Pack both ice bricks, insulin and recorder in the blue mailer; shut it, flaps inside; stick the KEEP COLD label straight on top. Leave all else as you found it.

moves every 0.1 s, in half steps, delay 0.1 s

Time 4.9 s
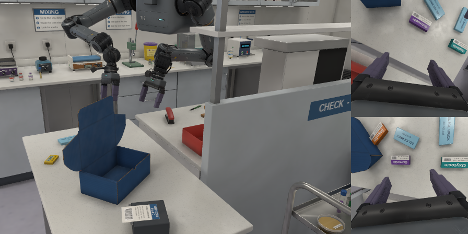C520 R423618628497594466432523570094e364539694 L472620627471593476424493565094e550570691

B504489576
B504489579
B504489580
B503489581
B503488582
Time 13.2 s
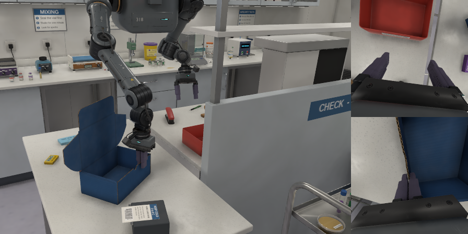C520 R471656538500600500408500540003e428544581 L519620652511593464412493454094e489570748

hold
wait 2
R518500512500492500500
R538500525500484500500
R554500537500476500500
R555500543500470500500
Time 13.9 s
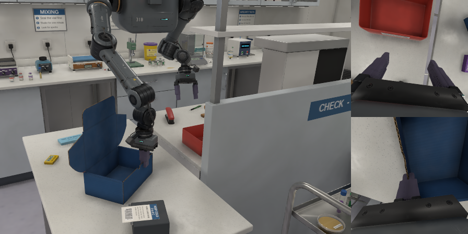C520 R474656540500600500407500536003e430545582 L519620652511593464412493454094e489570748

R547500546500466500500
R535500548500466500500
R523500545500466500500
R514500544500466500500e493492493
R508500543500466500500
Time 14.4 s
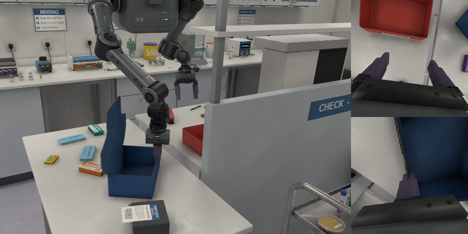C520 R486656554500600500400500503003e433545583 L519620652511593464412493454094e489570748

R502500544500466500500
R498500541500466500500
R495500537500466500500
R491500536500468500500
R489500534500468500500
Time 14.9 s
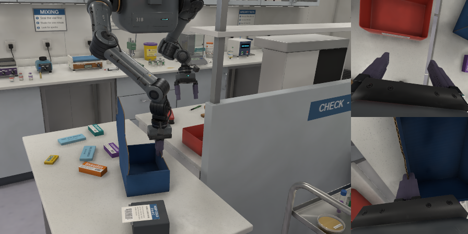C520 R487656565500600500405500470003e429543580 L519620652511593464412493454094e489570748

R484500533500466500500
R484500531500466500500
R484500527500466500500
R481500523500466500500
R477500520500466500500
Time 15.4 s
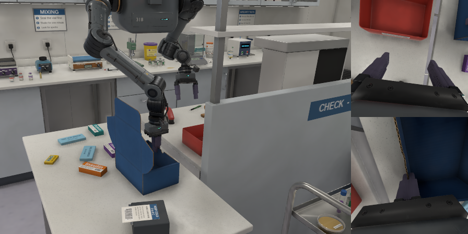C520 R483656574500600500420500441003e424541579 L519620652511593464412493454094e489570748

R476500518500466500500
R474500516500466500500
R474500516500466500500
R472500514500466500500
R471500512500466500500
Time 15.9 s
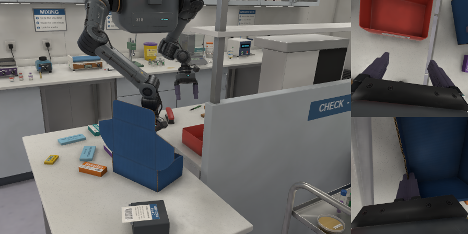C520 R476656579500600500444500417003e419538577 L519620652511593464412493454094e489570748

R469500510500466500500
R469500508500466500500
R467500509500466500500
R465500507500468500500e483482492
R463500507500466500500
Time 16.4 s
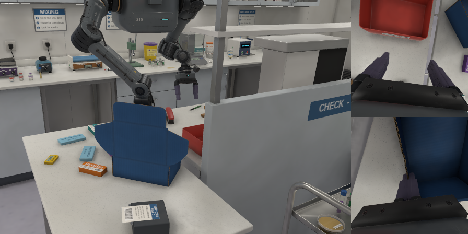C520 R469656582500600500471500404003e414535575 L519620652511593464412493454094e489570748

R463500507500466500500
R461500508500466500500e469494498
R462500505500466500500e462498501
R460500506500466500500e464498503
R462500503500468500500e464498503
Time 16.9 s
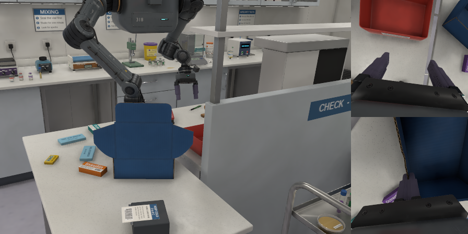C520 R457656584500600500508500400003e406532574 L519620652511593464412493454094e489570748

R464500503500468500500e462500505
R464500503500466500500e466498505
R466500503500466500500e468496505
R468500501500468500500e467500507
R474500500500472500500e475498506
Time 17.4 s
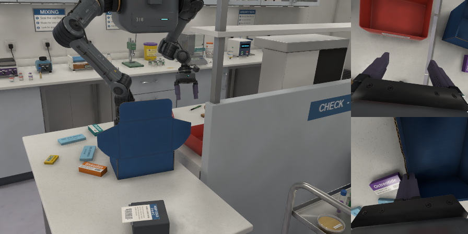C520 R447656585500600500540500408003e397531575 L519620652511593464412493454094e489570748

R480500501500478500531
R490500501500488500500
R496500501500496500500
hold
hold
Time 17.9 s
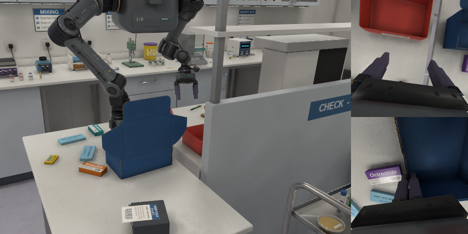C520 R442656585500600500555500416015e393530576 L519620652511593464412493454094e489570748

hold
hold
hold
R500476500
R500452500500502500500
R494450501500512498500
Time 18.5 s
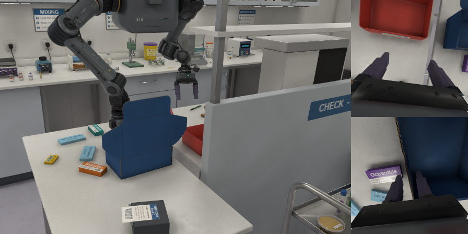C520 R442654585500600500555500416034e392529575 L519620652512593464412493454094e489570748

R489460506497524496500
R483476508497530496500
R483492507497534494500
R483498507497536492500
R483500508497534494500
